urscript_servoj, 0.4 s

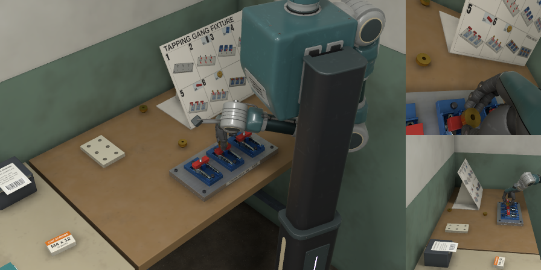R joints -1 10 -66 111 -38 -95 79, 303 64 81, 6 -1 -100, 95 -32 6, 21, tips 14 30 124, 24 65 125, 6 68 125, -10 40 60, -21 40 55. Torso joints 862. Base. Camera -883 628 1159, 72 -30 -62, -39 -92 0
servoj([-0.0247, 0.1691, -1.1479, 1.9376, -0.6621, -1.6647, 1.3785])
rq_move(199)
set_thumb([0.014, 0.030, 0.124])
set_index([0.024, 0.065, 0.125])
set_middle([0.006, 0.068, 0.125])
set_ring([-0.010, 0.040, 0.060])
set_little([-0.021, 0.040, 0.055])
set_torso([0.862])
set_base([0.000, 0.000, 0.0000])

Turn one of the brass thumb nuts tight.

servoj([-0.0397, 0.1325, -1.1280, 1.9136, -0.6931, -1.7039, 1.4209])
rq_move(240)
set_thumb([0.019, 0.060, 0.111])
set_index([0.021, 0.049, 0.120])
set_middle([0.006, 0.052, 0.119])
set_ring([-0.010, 0.041, 0.058])
set_little([-0.021, 0.041, 0.052])
set_base([0.000, 0.000, -0.0001])
